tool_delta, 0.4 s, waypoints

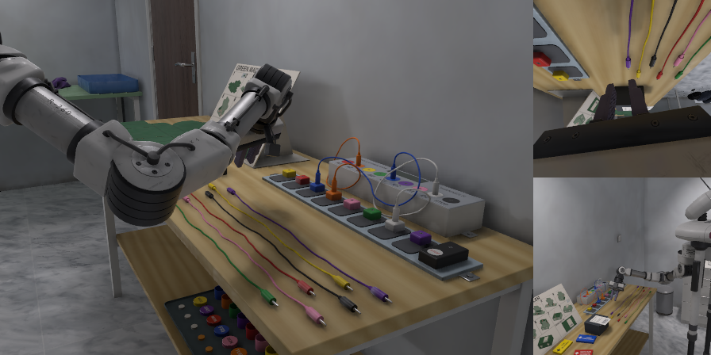R -49 272 1016, -26 79 55, -81 13 -57, 22. Base. Camera 368, 0 30 96, 100 0 0

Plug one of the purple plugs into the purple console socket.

R511518533499484522500 B500500500
